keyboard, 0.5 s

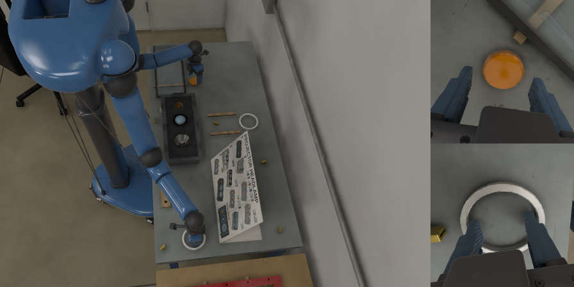R -7 1566 445, 0 100 0, 13 0 -99, 54. L -29 1540 1346, 0 100 -1, -61 1 79, 72. Base. Camera 1587, 5 86 51, 100 -6 0

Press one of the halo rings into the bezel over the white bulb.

R> f3 z28
